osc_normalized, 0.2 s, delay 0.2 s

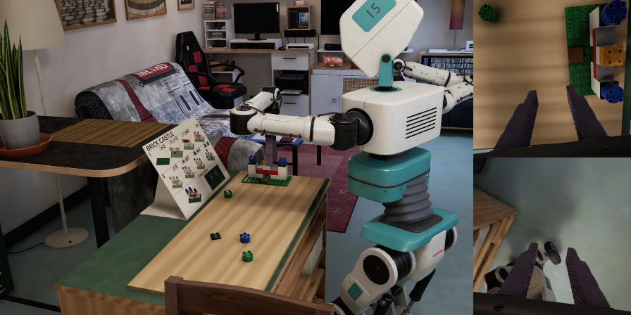R 280 -370 194, 0 0 -100, -63 -78 0, 44. L 471 140 133, 1 0 -100, 56 -83 1, 44. Base. Camera -897 1406 803, 74 -59 -33, -64 -77 -4

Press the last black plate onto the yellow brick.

[0.000, 0.000, 0.000, 0.000, 0.000, 0.000, 0.32, -0.119, 0.308, -0.048, -0.010, 0.006, 0.095, 0.31, 0.000, 0.000, 0.000]
